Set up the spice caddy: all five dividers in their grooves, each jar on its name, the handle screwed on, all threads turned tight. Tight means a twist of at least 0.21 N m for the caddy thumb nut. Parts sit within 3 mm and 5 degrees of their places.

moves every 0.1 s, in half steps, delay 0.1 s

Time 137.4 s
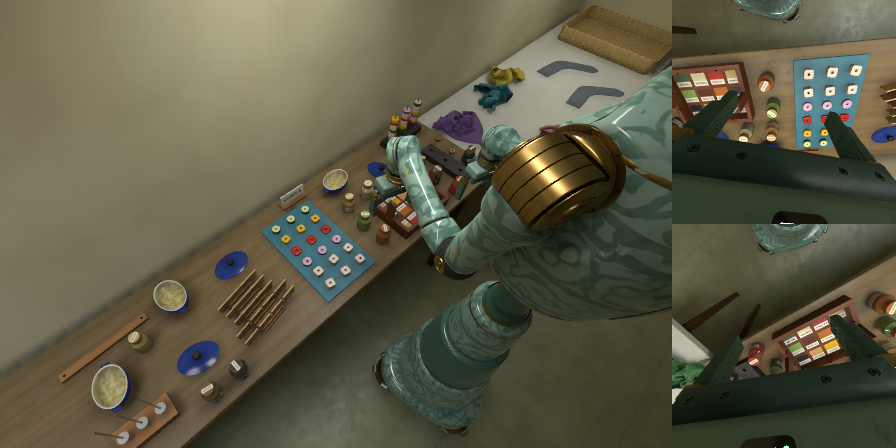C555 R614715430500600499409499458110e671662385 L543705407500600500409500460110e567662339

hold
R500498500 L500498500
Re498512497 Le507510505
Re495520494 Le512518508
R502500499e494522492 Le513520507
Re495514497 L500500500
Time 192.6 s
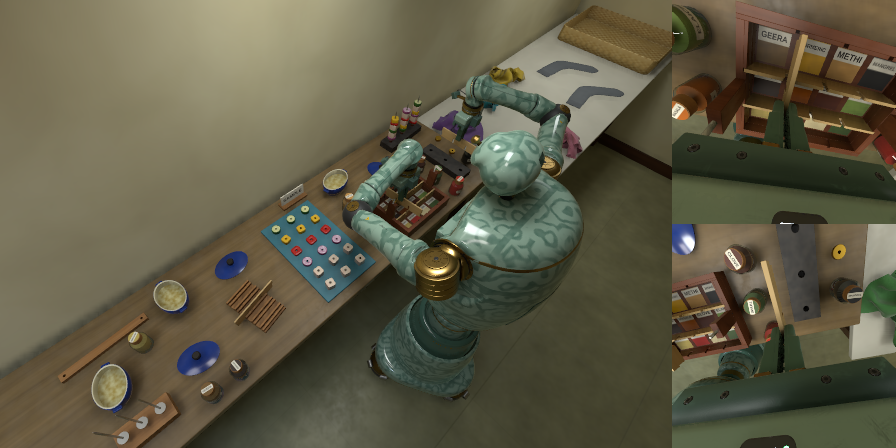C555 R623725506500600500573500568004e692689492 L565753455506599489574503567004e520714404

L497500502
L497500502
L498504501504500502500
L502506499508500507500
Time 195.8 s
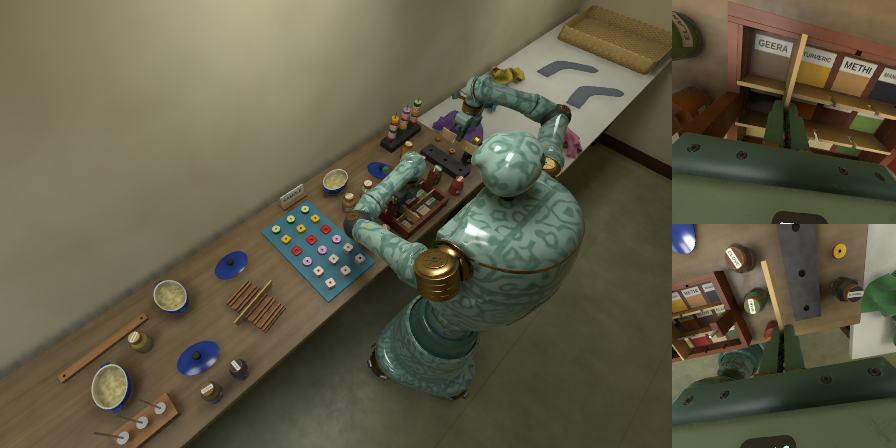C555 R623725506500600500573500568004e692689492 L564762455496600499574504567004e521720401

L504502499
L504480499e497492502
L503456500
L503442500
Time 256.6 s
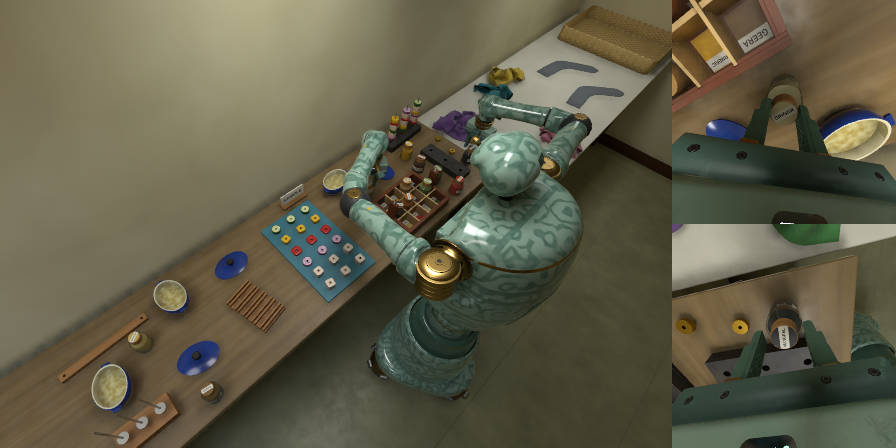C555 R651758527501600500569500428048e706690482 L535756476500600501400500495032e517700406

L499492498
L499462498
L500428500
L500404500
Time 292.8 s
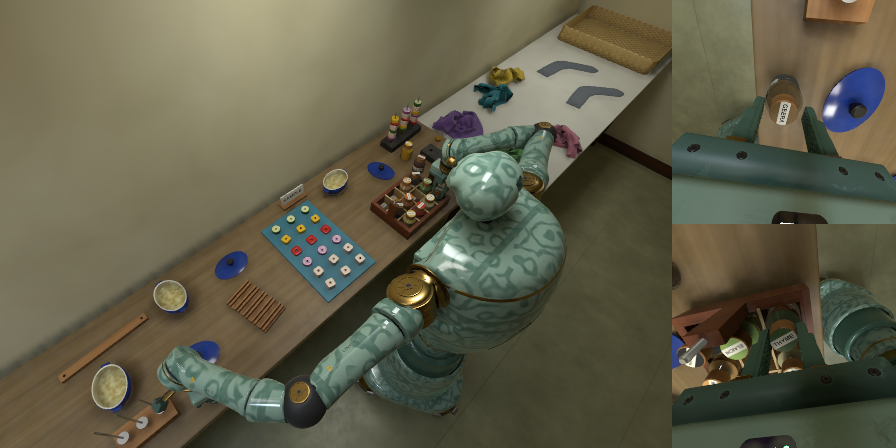C555 R604757466500600500569500428032e676694474 L417757293500600500446500584048e486688275

L502498499500500500460
L502498499500500500469
hold
R502494499 L500494500
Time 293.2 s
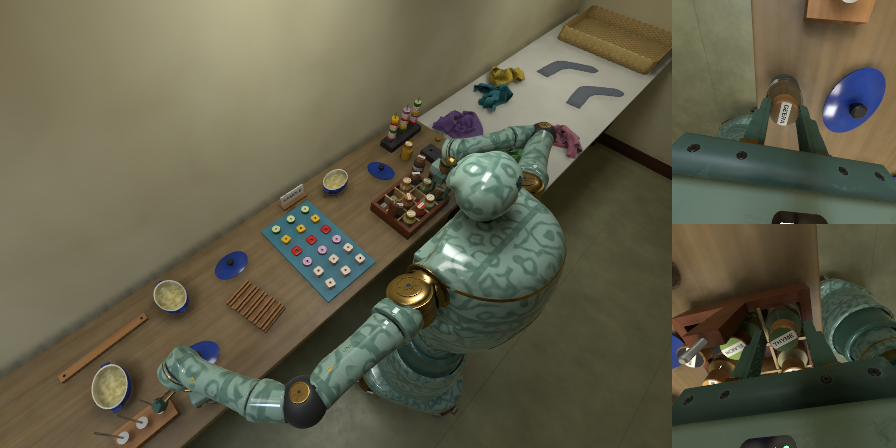C555 R604757466500600500569500428048e675694474 L418757293500600500446500584032e486688275

R502470499 L500464500
R500440500 L498430501
R500420503 L498408501
R497414512 L502398503
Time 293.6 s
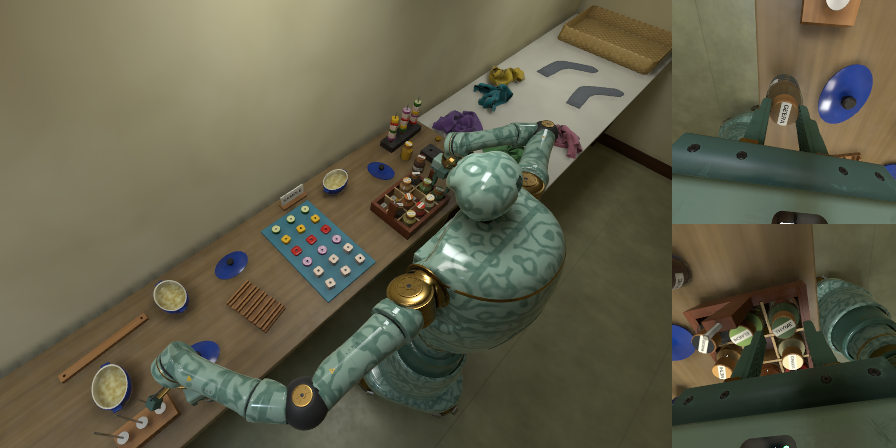C555 R604748466500600501569501428048e676692474 L417746293500600500446500584032e487687274

R493426539 L514402517500498500500
R488446566 L529414536500496500500
R483472585 L546442558500494500500
R481492592 L560472575500492500500
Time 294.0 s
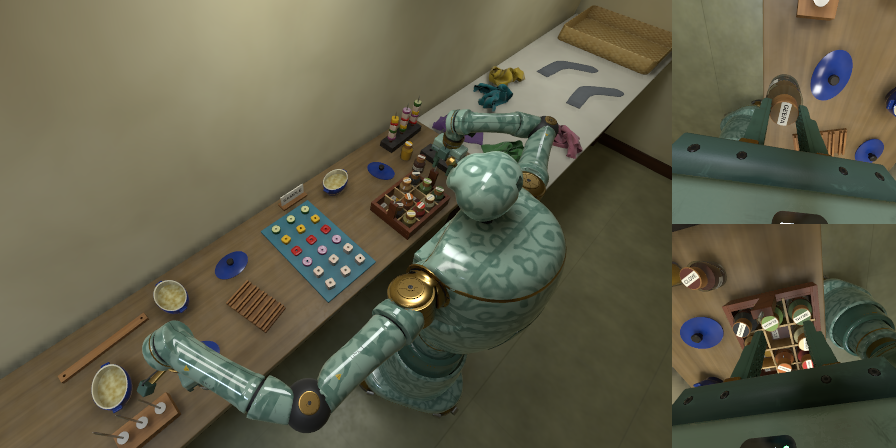C555 R601734476500600500569500428048e674688475 L422727298499600500444499583032e488685273

R481506595500500500500 L567490582502492499500
R481514595 L571494584502492499500e505502493
R482526591 L571494584502492499500
R483536585 L571494584500494497500
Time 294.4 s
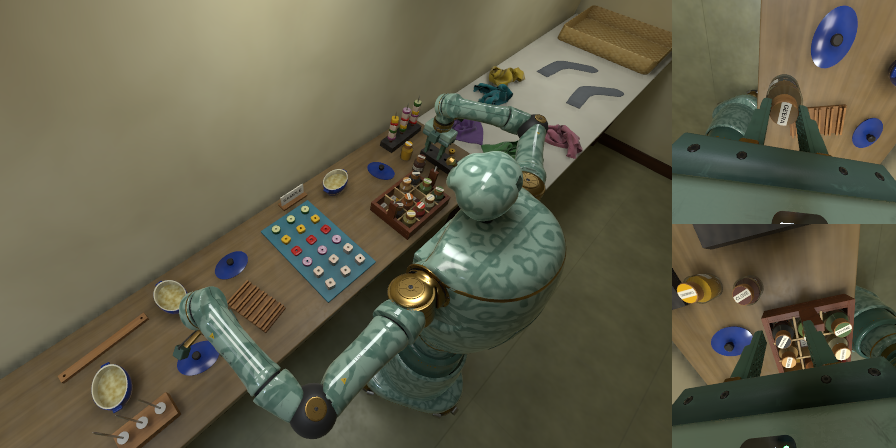C555 R597736497500600499569499428048e668689479 L436724316498600500439499580032e491684270

R486538572e469512512 L571496584500494497500
R489534554e476508509 L570496585502492499500
R494520528 L570494582502492499500
L570494582503492498500
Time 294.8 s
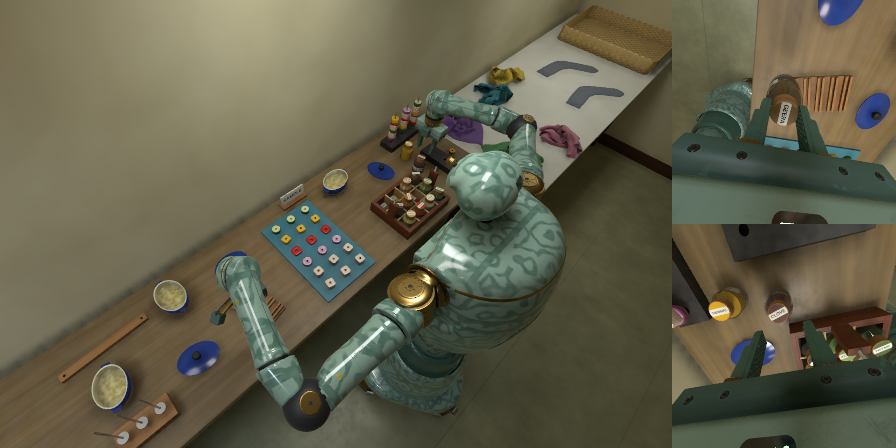C555 R594743511500600499569499428048e661692481 L451723334499600500435500576032e488685273

L571494584503492498500
L571494584500492497500
L569494583499494498500
L569494583500494500500
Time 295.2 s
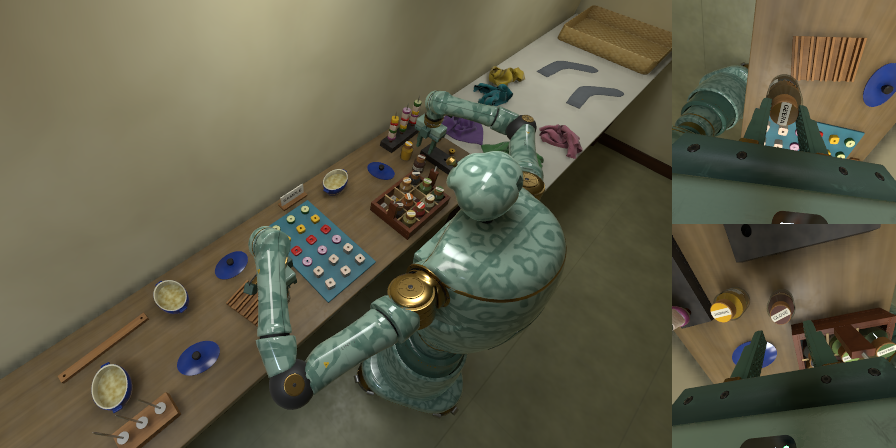C555 R594743511500600500569500428048e660692482 L466721352499600500431500572032e480688283

L570494582502492499500
R503500500 L569494581502492499500e466494583
L569494581502492499500e471480586
L569492581502492499500
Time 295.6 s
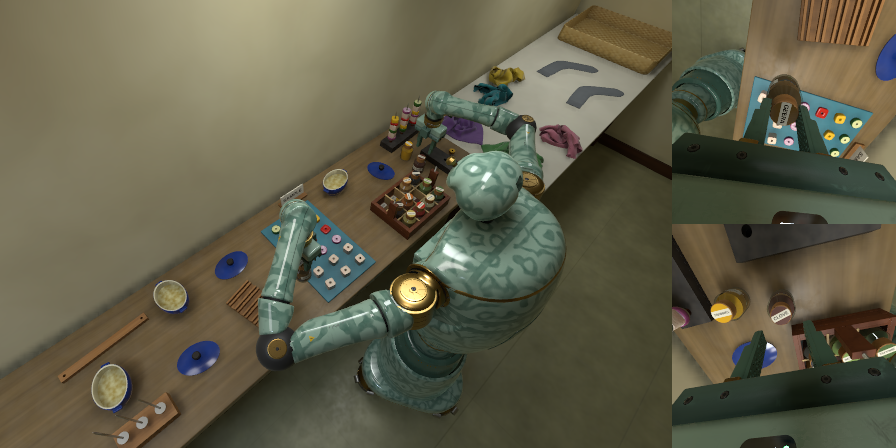C555 R594743511500600500569500428048e661692482 L480720370499600500427500568032e471690301

L569492581502492499500
L567494582502492499500
L567494582502492499500
L567494582502494499500
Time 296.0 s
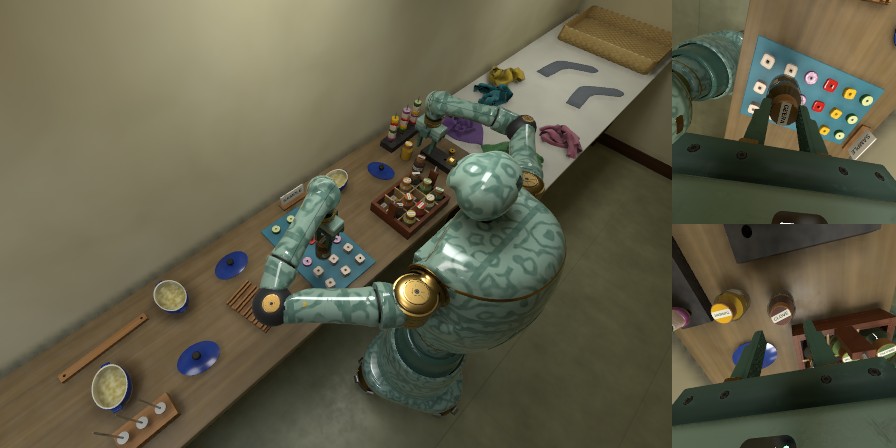C555 R594744511500600500569500428048e661692482 L495719389500600500423500564032e467686323

L567492582502494499500e513490607
L569492581502492499500
L569494583502492499500
L569494583502492499500
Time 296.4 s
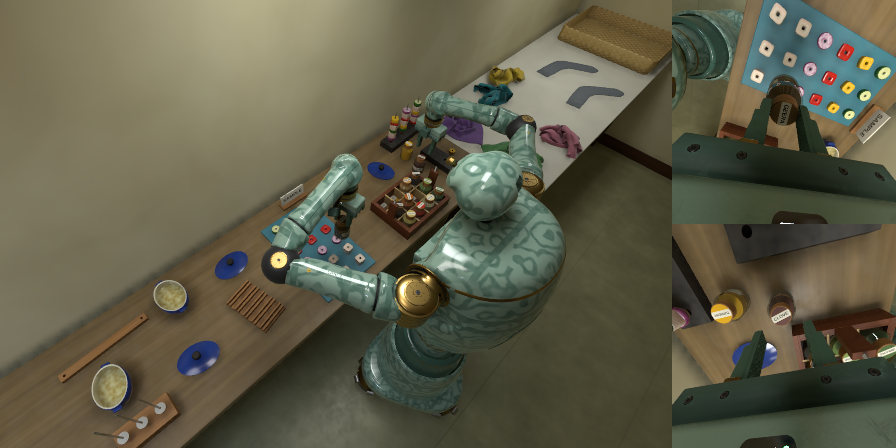C555 R594744511500600500569500428048e661692482 L510718407500600500420500560032e470682346

L567494582502492499500e545490595
L567494582503492500500e550492588
L567494582503492500500e557494588
L567494582502492499500
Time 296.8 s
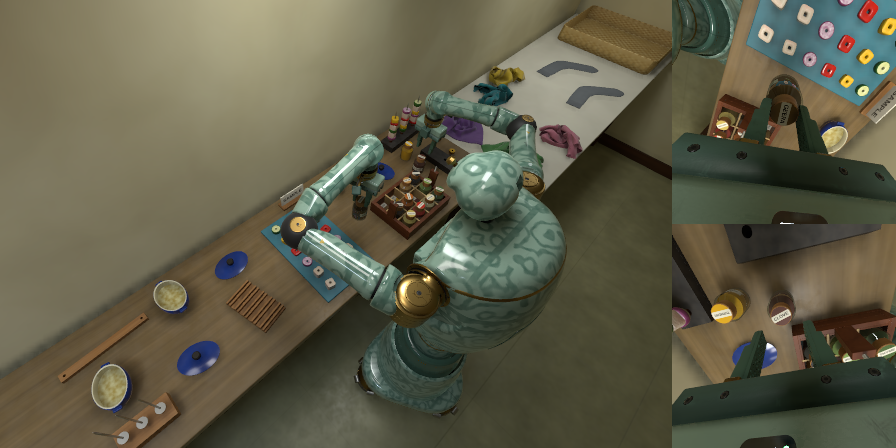C555 R594744511500600500569500428048e661692482 L525716425499600500416500555032e480679368

L566494583502492499500
L567492585503492500500
L569494583503492500500
L566500580502494499500e587504561
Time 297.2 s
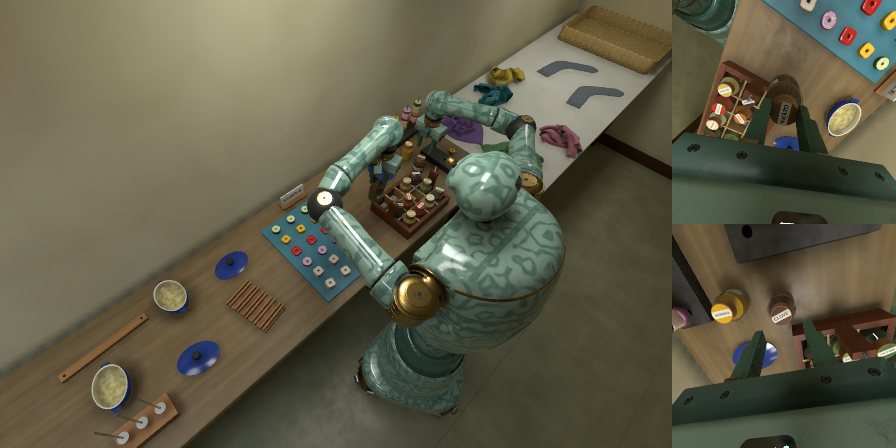C555 R594743511500600500569500428048e661693482 L540715443499600499413500550032e496676385

L559528571502494499500e578528550
L546558558504494499500e558548538
L529570536e534554524
L512564518
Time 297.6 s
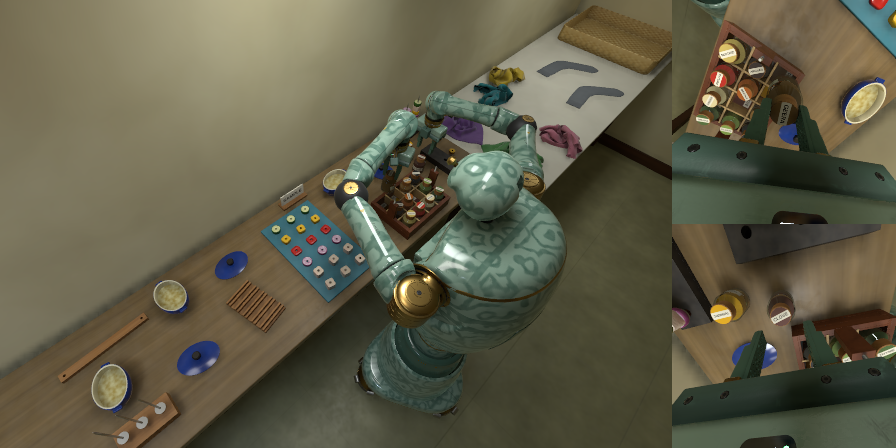C555 R594744511500600500569500428048e661693482 L552726458499600500411500546032e514684398

L504536505
L502512499
hold
hold
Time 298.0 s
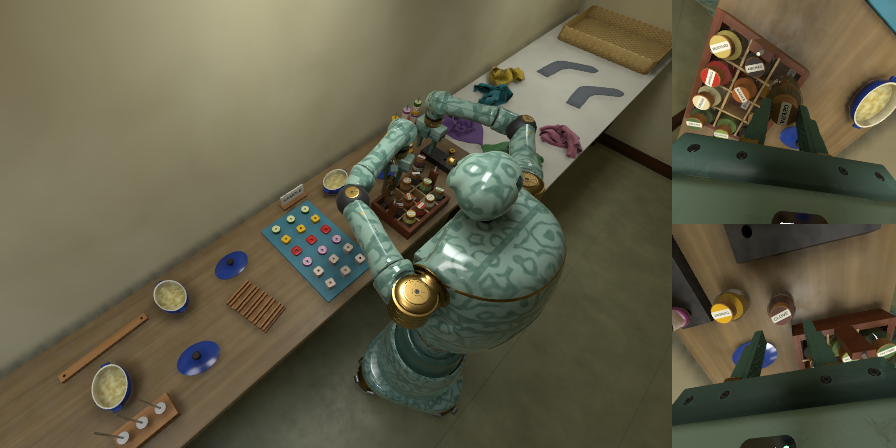C555 R594744511500600500569500428048e661692482 L552730459500600500411500546032e515687398

R498532504 L499518498
R498564507 L500538497
R499570506 L502554499
R501558502 L502560499
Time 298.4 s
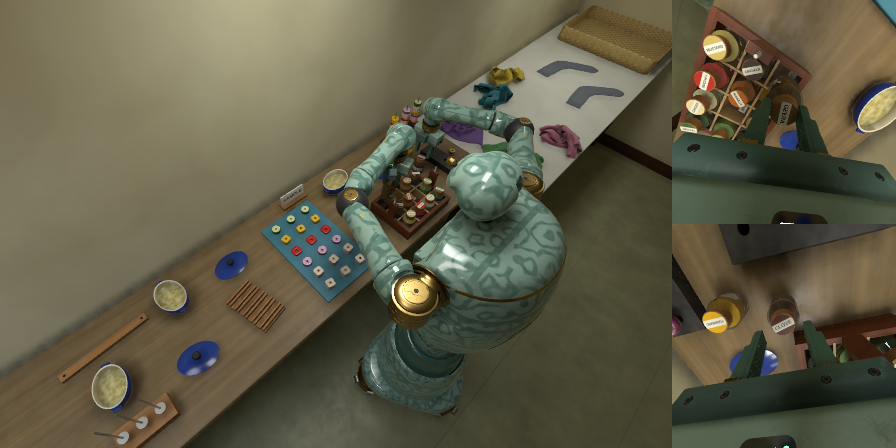C555 R594753512500600500569500428048e660695482 L552736459500600500411500546032e514690398

R502534499 L502560499
L502556499
L502550499
L500540497
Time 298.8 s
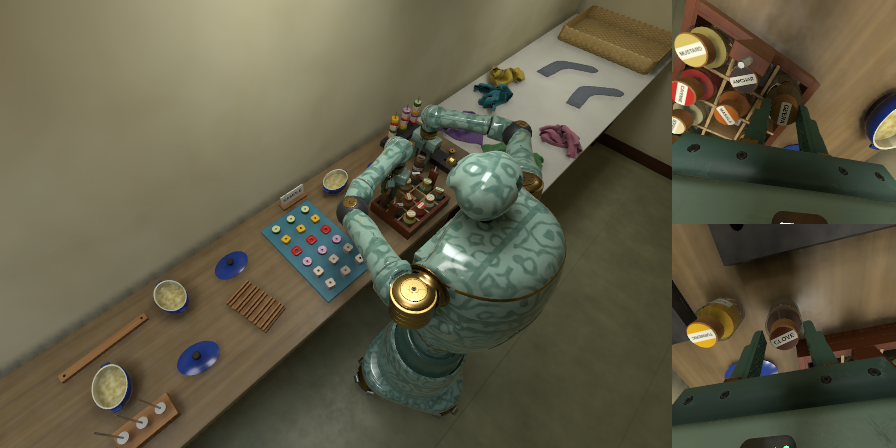C555 R594759512500600500569500428048e660698481 L552751459500600500411500546032e515701397

L500522497
hold
hold
hold
R499498498500500500460 L500498500500500500516
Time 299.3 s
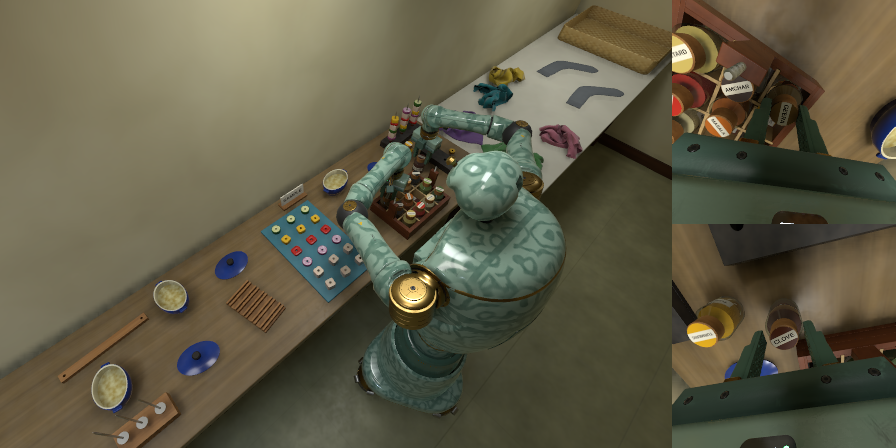C555 R594759512500600500569500428048e660698481 L552754459500600500411500546032e515703397

R499498498500500500460
R502500499500500500460
R502500499500500500490
R502482499500500500490 L502482499
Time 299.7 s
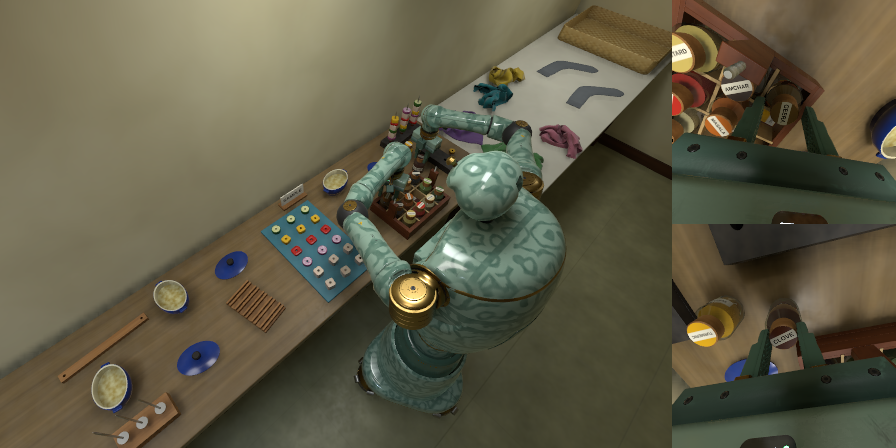C555 R594759512500600500569500428032e660698481 L552754459500600500411500546048e515702397

R500448500500500500490 L499452498
R499416498 L495426494
R500400497 L488410489
R498394491 L473418476
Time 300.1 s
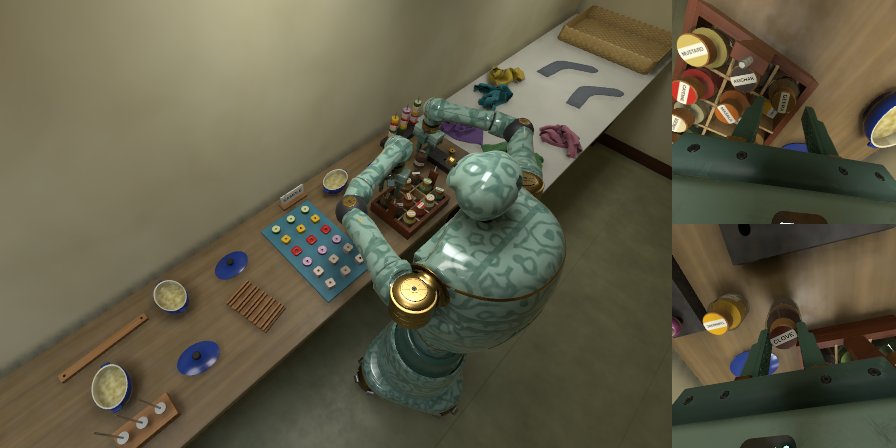C555 R594749512500600500569500428032e660695482 L552745458500600500411499546048e514696397

R495394481 L451444454e441470470
R489404460 L434478440497500500500
R482418435 L427504433
R480438417 L428524432
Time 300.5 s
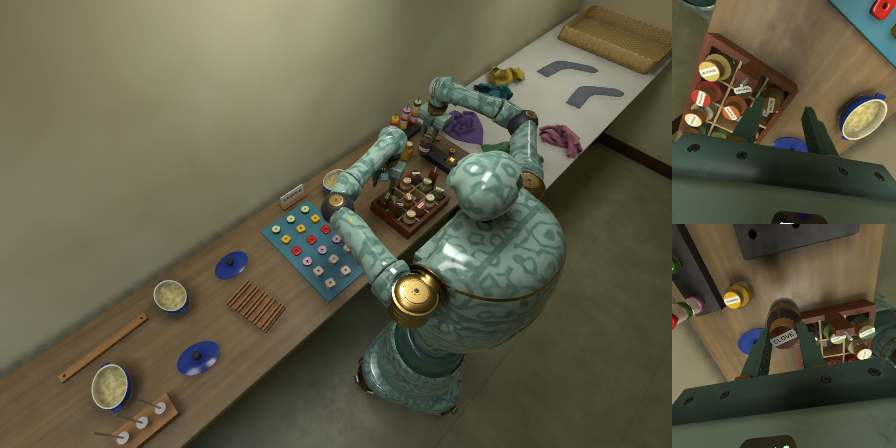C555 R592725506500600501569501428032e660684482 L540732448500600501411500546048e497689388

R481456405 L431538432
R479476399 L440542440499500498500e444540439
R476496396 L449538451e459538448
R477520401 L467526468e474524464
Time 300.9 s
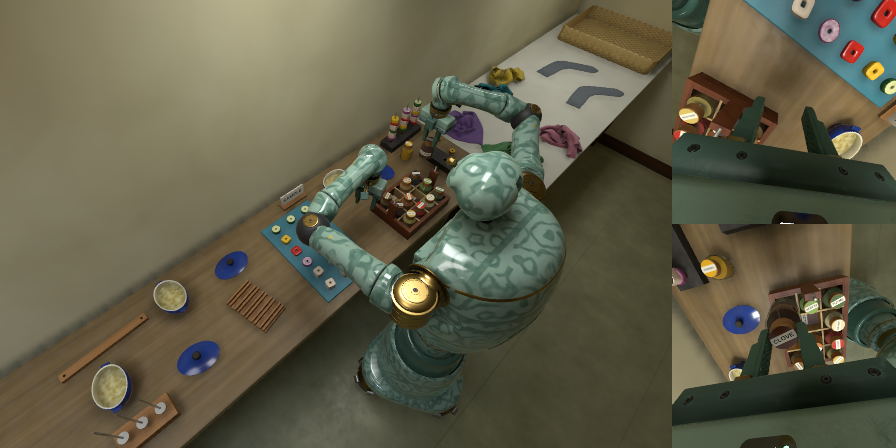C555 R588717486500600501569501428032e658680482 L526740435500600501411500546048e484697374

R479544407 L486512486
R486560427
R491564453
R496548475 L502500499
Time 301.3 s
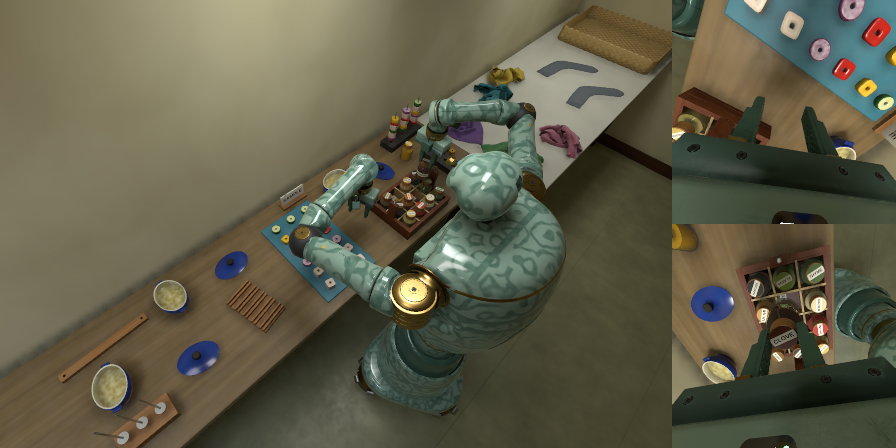C555 R584727468500600501569500428032e654683483 L523743432500600500411500546048e483698372

R498520488
hold
hold
R500500500
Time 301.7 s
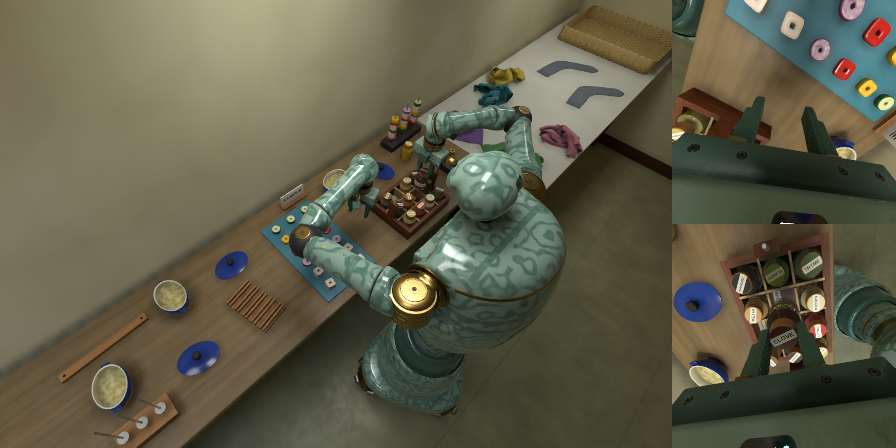C555 R584732466500600500569500428032e654685484 L523743432500600500411500546048e483698372

hold
hold
hold
R502518499
R502542499
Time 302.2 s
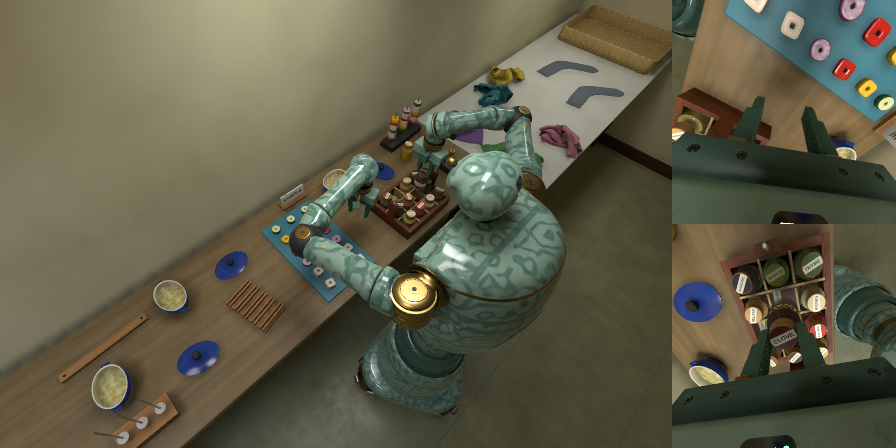C555 R584732466500600500569500428032e654685484 L523743432500600500411500546048e483698372

R500556500
R500562500
R502562499
R502558499
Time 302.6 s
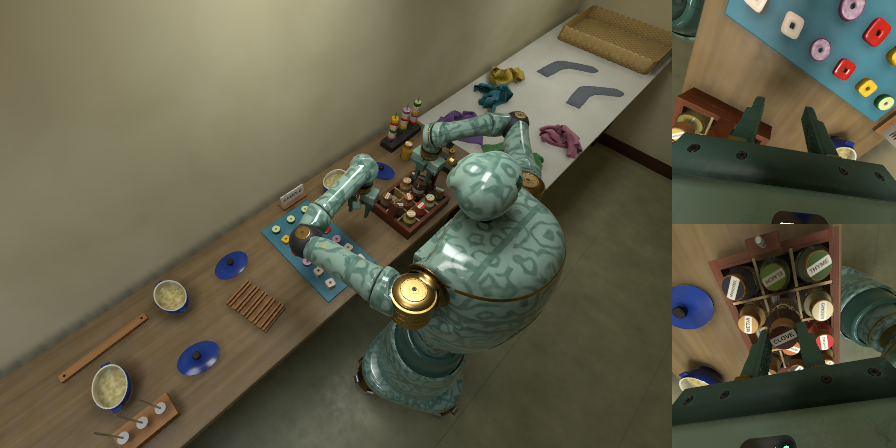C555 R584744466500600500569500428032e654691484 L523743432500600500411500546048e483698372

R502548499
R500540500
R500522500
R502506499
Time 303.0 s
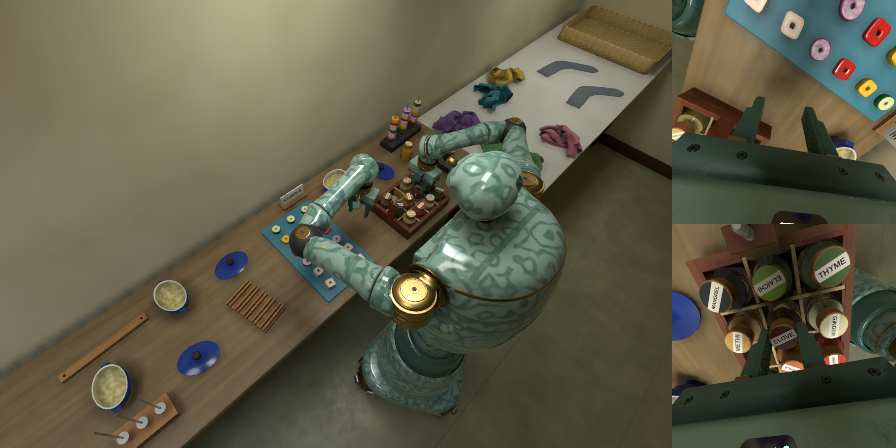C555 R584755466500600500569500428032e654697483 L523743432500600500411500546048e483698372

hold
hold
R500500500500500500516
hold
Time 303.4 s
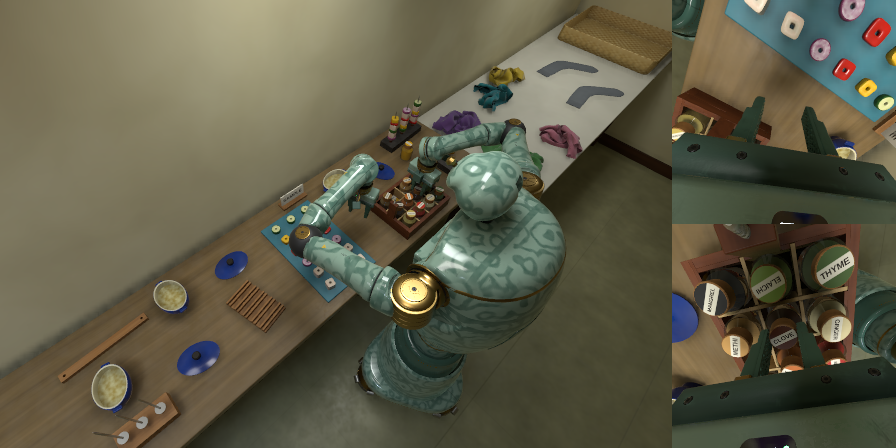C555 R584756466500600500569500428032e655697483 L523743432500600500411500546048e483698372

hold
R500498497
R500492497
R500468500
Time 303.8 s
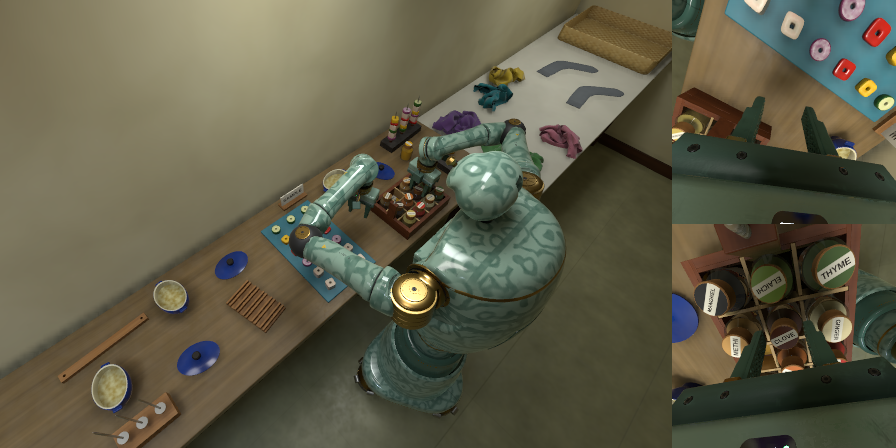C555 R584756466500600500569500428048e654697483 L523743432500600500411500546048e483698372

R500444510500504500500
R500444538500514500500
R498458568499526498500
R496478582497532500500
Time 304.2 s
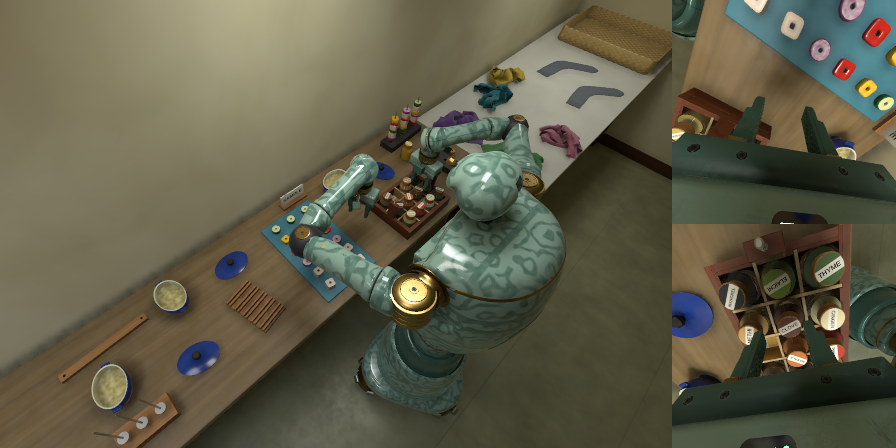C555 R584747470500600500566501425048e655693483 L523743432500600500411500546048e483698372

R494492589500534500500
R495498591503534500500
R497498589501534502500
R497498589500534500500
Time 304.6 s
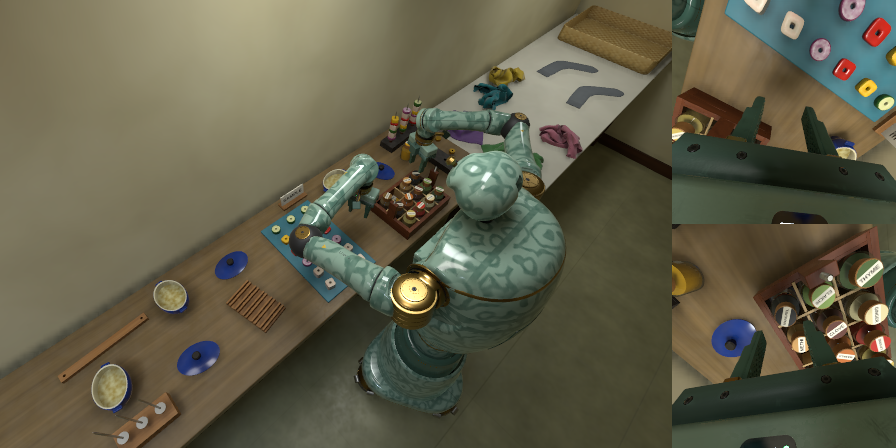C555 R582744492500600499542499409048e654691484 L523743432500600500411500546048e483698372

R496498592502534499500
R495498591503534500500e474492506
R495498591503534500500
R497498589503534500500
